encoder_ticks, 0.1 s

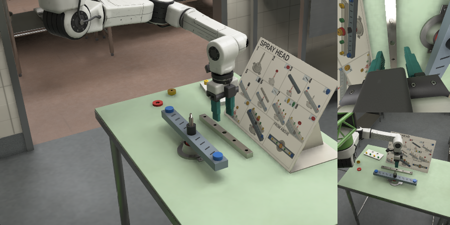R joints -25 81 101 96 -80 -80 7, 747 -196 90, 0 0 -100, -98 -19 0, 46. Torso joints 493. Base. Camera -1 -1540 935, 34 81 -47, 91 -41 -6
1764,2970,3200,3139,1141,1139,2122,46,493,0,0,2048

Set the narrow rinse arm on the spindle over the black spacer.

1767,2949,3219,3110,1159,1161,2225,46,493,0,0,2048
